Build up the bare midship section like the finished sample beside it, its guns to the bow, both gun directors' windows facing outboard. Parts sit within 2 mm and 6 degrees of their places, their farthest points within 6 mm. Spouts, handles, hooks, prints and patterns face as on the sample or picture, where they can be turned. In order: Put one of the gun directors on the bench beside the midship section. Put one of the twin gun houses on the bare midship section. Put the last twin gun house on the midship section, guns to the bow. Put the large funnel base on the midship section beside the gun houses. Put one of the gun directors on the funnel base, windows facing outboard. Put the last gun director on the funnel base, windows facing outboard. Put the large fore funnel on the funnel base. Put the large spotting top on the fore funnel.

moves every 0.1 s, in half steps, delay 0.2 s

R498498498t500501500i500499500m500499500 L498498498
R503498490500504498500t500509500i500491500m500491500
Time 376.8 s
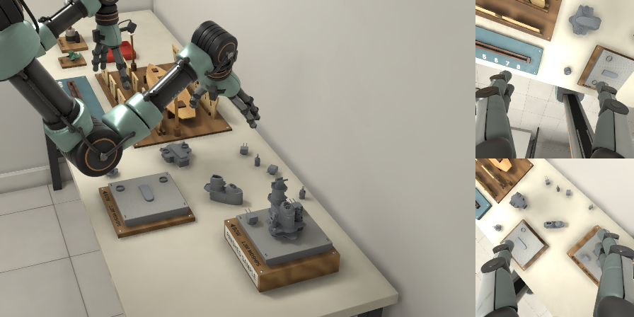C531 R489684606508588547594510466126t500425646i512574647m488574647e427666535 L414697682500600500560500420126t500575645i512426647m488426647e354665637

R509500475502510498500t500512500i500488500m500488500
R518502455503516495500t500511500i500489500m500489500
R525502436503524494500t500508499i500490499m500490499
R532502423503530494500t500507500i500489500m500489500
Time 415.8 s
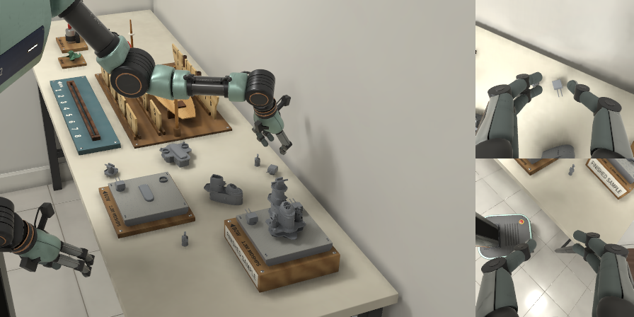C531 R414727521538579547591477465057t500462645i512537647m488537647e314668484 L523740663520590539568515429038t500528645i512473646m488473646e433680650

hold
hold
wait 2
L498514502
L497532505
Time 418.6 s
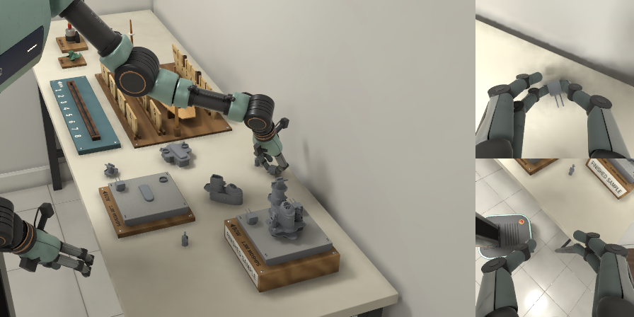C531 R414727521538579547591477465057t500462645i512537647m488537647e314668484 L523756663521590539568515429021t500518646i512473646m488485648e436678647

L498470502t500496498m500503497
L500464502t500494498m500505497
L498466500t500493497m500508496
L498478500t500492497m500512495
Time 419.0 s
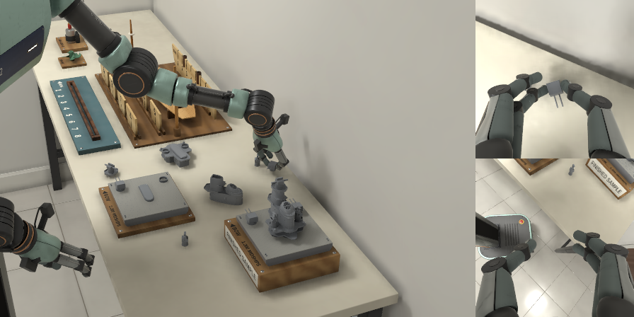C531 R414727521538579547591477465057t500462645i512537647m488537647e314668484 L523751663521590539568515429022t500517646i512473646m488483647e434680648

Lt500491497m500515495
hold
hold
L488494498500510500500
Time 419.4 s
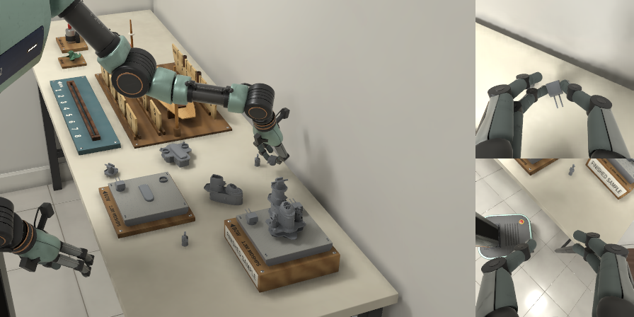C531 R414727521538579547591477465057t500462645i512537647m488537647e314668484 L523748663521590539568515429021t500517646i512473646m488484647e433680649

L475488493500520500500
L462484491500528500500
L458482490500534500500
L456482490500538500500
L456482488500538500500
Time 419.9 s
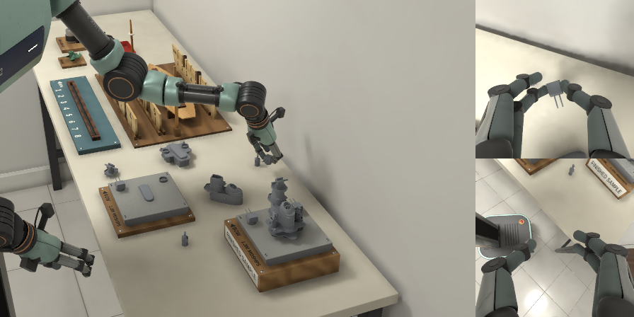C531 R414727521538579547591477465057t500462645i512537647m488537647e314668484 L518746661527590535556515418021t500517646i512473646m488484647e422686653

L454484486500538500500
L456486488500538500500
L456486488500538500500
L456486488500538500500
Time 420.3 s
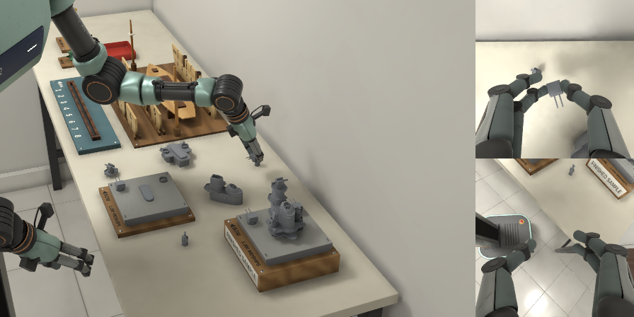C531 R414727521538579547591477465057t500462645i512537647m488537647e314668484 L508742658536590526530515406021t500517646i512473646m488484647e408690661

L454488488500538500500
L456488488500538500500
L456490488500538500500
L456490490500536500500
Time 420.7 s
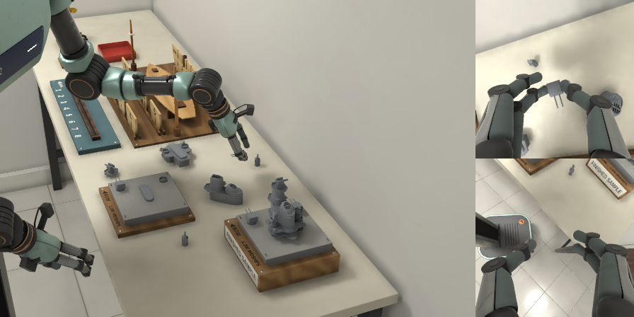C531 R414727521538579547591477465057t500462645i512537647m488537647e314668484 L500740655541590517505516401021t500517646i512473646m488484647e400690667

L456490488498538500500
L458492488498538500500
L458492488500536500500
L456492488500538500500
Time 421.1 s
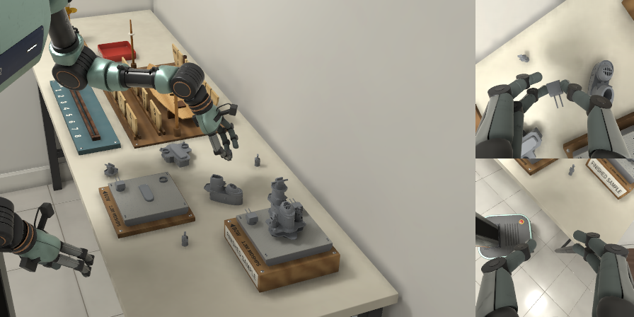C531 R414727521538579547591477465057t500462645i512537647m488537647e314668484 L491738652544590504477516404021t500517646i512473646m488484647e390688677

L458492490500538500500
L458492488500538500500
L458492488500538500500
L458494488500538500500
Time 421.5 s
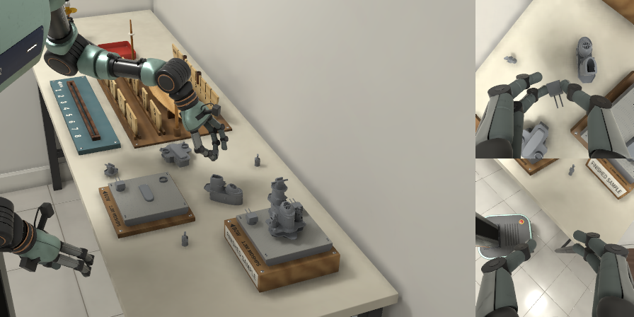C531 R414727521538579547591477465057t500462645i512537647m488537647e314668484 L481736649543590490448516416021t500517646i512473646m488484647e383680690

L456496488500538500500
L456496488500538500500
L458496488500536500500
L458496486500538500500
